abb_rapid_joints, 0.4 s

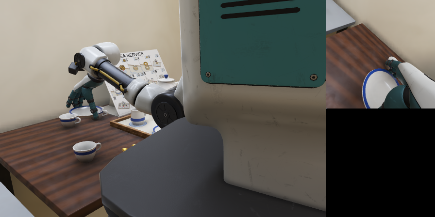R joints 39 7 79 3 -77 4, 634 -289 119, 1 0 -100, 100 -10 1, 96, tips 12 0 126, 25 133 108, 4 120 123, -13 117 118, -35 118 91. Torso joints 330. Base. Camera -53 308 396, 51 -81 -30, -85 -53 -2
MoveAbsJ [38.9,6.6,78.6,3.0,-77.3,3.9], vmax, fine, tool0;
g_MoveTo 96.0;
Set_thumb [12.1,-0.4,125.8];
Set_index [24.9,132.7,108.3];
Set_middle [4.0,119.5,122.6];
Set_ring [-13.2,117.2,117.7];
Set_little [-34.6,118.4,91.2];
Set_torso [330.0];
Set_base [0.0,0.0,0.0];

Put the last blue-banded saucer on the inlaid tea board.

MoveAbsJ [27.6,22.2,94.4,22.9,-81.5,-0.2], vmax, fine, tool0;
Set_thumb [10.7,11.2,127.9];
Set_index [25.1,133.0,108.6];
Set_middle [4.0,114.5,124.3];
Set_ring [-12.7,113.3,119.3];
Set_little [-34.9,119.4,90.1];
Set_base [0.0,0.2,0.0];
